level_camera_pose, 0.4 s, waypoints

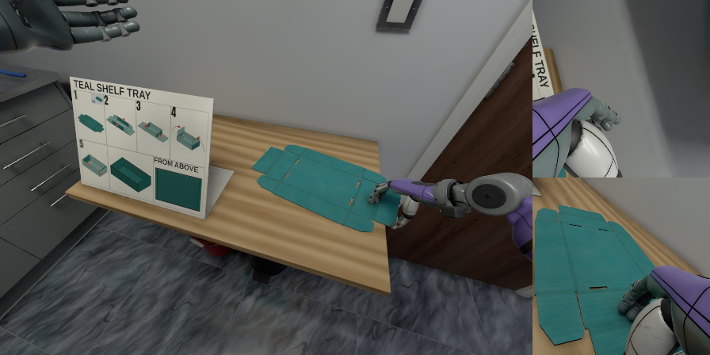R 310 458 318, -20 98 -2, -33 -5 94, 65, tips 16 6 124, 21 88 126, 5 85 125, -12 88 122. L -183 21 334, 88 -12 45, 39 -35 -85, 96, tips 15 12 123, 21 -106 124, 4 -106 125, -13 -107 122. Base. Head 0 46. Camera 476, 0 72 69, 100 0 0
R578615329480598498467495594065t500500500i500500500m500500500r500500500 L454505333588488545539465415096t500500500i500500500m500500500r500500500 B500500500 E500500

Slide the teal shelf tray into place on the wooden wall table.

R577614330481598498466496594068t500498500i500501500m498504501r500501500
